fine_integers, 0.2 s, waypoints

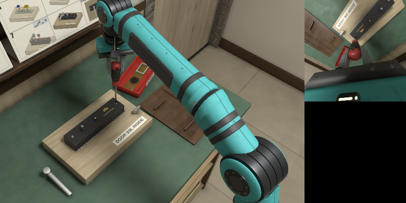R 829 -90 261, 1 0 -100, 50 87 0, 31. Base. Camera 250 427 992, 41 -52 -75, -72 -69 8
82935,-8998,26130,8034,30307,-25,3120,0,0,0

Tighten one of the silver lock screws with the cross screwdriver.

83058,-9038,25797,7660,30505,-33,2160,5,-4,0
